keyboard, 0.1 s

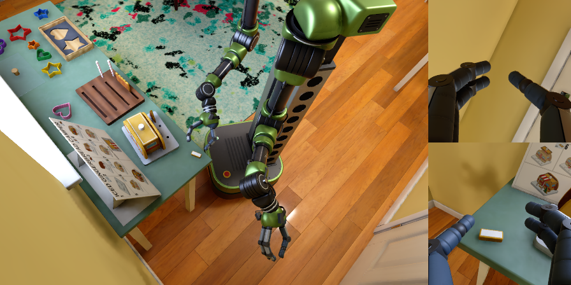R 6 1091 586, -40 27 -88, -90 -28 32, 67, tips 0 -43 146, 12 42 147, -12 41 147. L 268 958 115, 7 36 -93, 91 36 21, 24, tips 0 21 145, 12 -20 147, -12 -20 147. Base. Camera 1927, 6 88 47, 100 -7 0

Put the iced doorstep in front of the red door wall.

R> f3 l1 L> x1
